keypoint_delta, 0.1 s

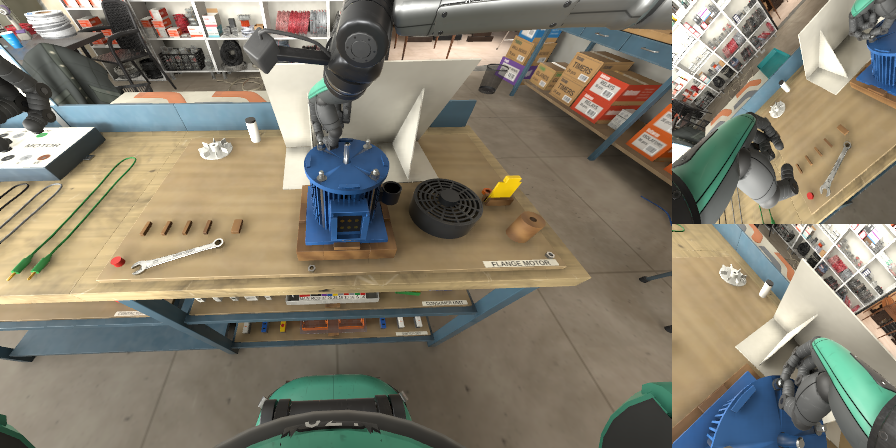R -20 236 374, -2 100 -2, -31 1 95, 0, tips 13 41 103, 20 51 106, 7 43 66, -10 41 59, -21 40 54. L -337 136 220, 0 100 0, -15 0 -99, 11, tips 18 -28 107, 17 -66 107, 6 -43 74, -10 -40 66, -21 -39 60. Base. Head -2 43. Camera 412, 0 78 63, 100 0 0

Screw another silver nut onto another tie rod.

R494498494493501498513501508t507512495i502488493m500501498r499501498l500501498 L497501498502499506501499497t500500500i500500500m500500500r500500499l500500500 B500500500
